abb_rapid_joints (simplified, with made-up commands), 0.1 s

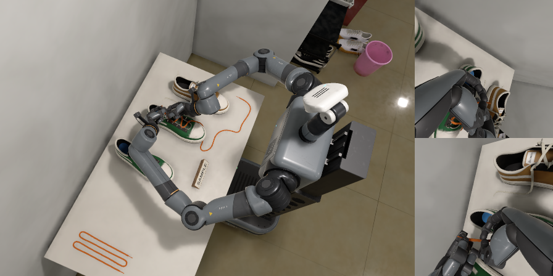R joints 41 42 -47 112 -154 68 -4, 579 11 149, 65 71 -27, 29 -56 -77, 0, tips 17 39 108, 24 51 110, 6 44 75, -13 40 67. L joints 44 41 -41 74 -75 62 -107, 596 -1 186, -28 -95 -13, -53 4 84, 0, tips 17 -40 108, 24 -50 109, 6 -45 63, -14 -43 56. Torso joints 658. Base. Camera 324 526 1452, 3 -35 -93, -92 -38 11
T_ROB_R: MoveAbsJ [40.7,42.2,-46.9,111.8,-153.9,68.2,-3.6], v10, fine, tool0;
T_ROB_R: g_MoveTo 0.0;
T_ROB_R: Set_thumb [17.2,39.0,107.9];
T_ROB_R: Set_index [24.3,51.4,109.6];
T_ROB_R: Set_middle [5.6,43.9,75.0];
T_ROB_R: Set_ring [-13.1,39.9,66.8];
T_ROB_L: MoveAbsJ [43.9,41.3,-40.8,74.0,-75.4,62.1,-107.3], v10, fine, tool0;
T_ROB_L: g_MoveTo 0.0;
T_ROB_L: Set_thumb [17.0,-39.8,108.0];
T_ROB_L: Set_index [24.2,-50.5,109.3];
T_ROB_L: Set_middle [5.6,-45.0,63.3];
T_ROB_L: Set_ring [-13.5,-42.6,56.0];
Set_torso [658.1];
Set_base [0.0,0.0,0.0];

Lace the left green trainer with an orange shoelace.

T_ROB_R: MoveAbsJ [40.5,42.2,-47.1,111.8,-154.0,68.1,-3.5], v10, fine, tool0;
T_ROB_R: Set_thumb [17.2,43.9,107.9];
T_ROB_R: Set_index [24.4,46.8,108.1];
T_ROB_R: Set_middle [5.6,43.9,75.1];
T_ROB_R: Set_ring [-13.3,40.2,66.5];
T_ROB_L: Set_thumb [17.9,-45.8,104.9];
T_ROB_L: Set_index [24.2,-44.8,105.7];
T_ROB_L: Set_middle [5.6,-45.0,63.2];
T_ROB_L: Set_ring [-13.3,-41.9,56.7];
Set_base [-0.1,0.0,0.0];
